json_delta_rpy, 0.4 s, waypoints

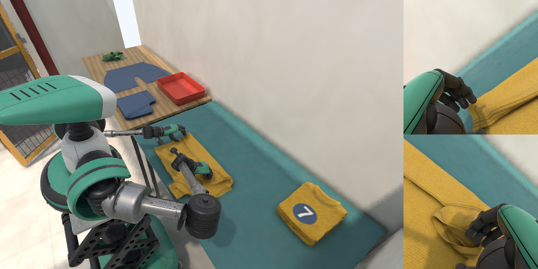R 438 -109 844, 0 0 -100, 100 0 0, 38, tips 15 20 124, 21 74 125, 4 73 125, -12 73 122, -28 76 109. L 502 211 841, 48 0 -87, -87 0 -48, 39, tips 15 -20 124, 21 -73 125, 4 -74 125, -13 -74 121, -28 -76 109. Base. Camera 96 -683 1717, 40 64 -66, 84 -54 -2

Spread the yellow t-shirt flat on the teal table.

{"right": {"position": {"x": 1.6, "y": 0.5, "z": 40.3}, "rotation": {"roll": -0.1, "pitch": 0.5, "yaw": 0.0}, "thumb": {"thumb_x": 0.2, "thumb_y": 0.1, "thumb_z": 0.0}, "index": {"index_x": 0.0, "index_y": 0.4, "index_z": 0.3}, "middle": {"middle_x": 0.1, "middle_y": 0.4, "middle_z": 0.0}, "ring": {"ring_x": 0.0, "ring_y": 0.1, "ring_z": 0.0}, "little": {"little_x": 0.1, "little_y": -0.5, "little_z": -0.1}}, "left": {"position": {"x": 3.1, "y": 0.9, "z": 40.0}, "rotation": {"roll": 0.0, "pitch": 15.5, "yaw": 0.1}, "thumb": {"thumb_x": 0.0, "thumb_y": 0.5, "thumb_z": -0.1}, "index": {"index_x": -0.2, "index_y": -0.4, "index_z": -0.3}, "middle": {"middle_x": 0.2, "middle_y": -0.8, "middle_z": 0.2}, "ring": {"ring_x": 0.0, "ring_y": -0.1, "ring_z": 0.0}, "little": {"little_x": -0.2, "little_y": -0.3, "little_z": 0.1}}, "base": {"forward": 0.1, "left": -0.1, "turn_left": 0.0}}
